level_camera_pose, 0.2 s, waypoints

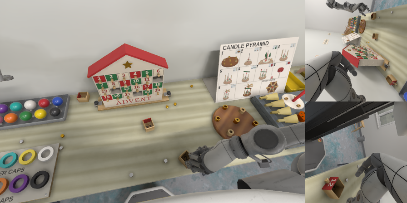R 156 555 165, -36 83 43, -77 0 -64, 38, tips 12 13 134, 16 88 135, 7 47 80, -11 44 71. L -478 320 329, -2 72 69, -100 3 -6, 34, tips 13 -16 134, 16 -85 136, 7 -47 80, -11 -43 71. Base. Camera 660, 0 80 60, 100 0 0
R539639291464583543423500436038t500500500i500500500m500500500r500500500 L380580332498572569400503494034t500500500i500500500m500500500r500500500 B500500500

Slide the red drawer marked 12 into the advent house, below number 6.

R539645291464583543423500436038t499500500m500500499r500500499 L381580332498572569400503494035r500499500
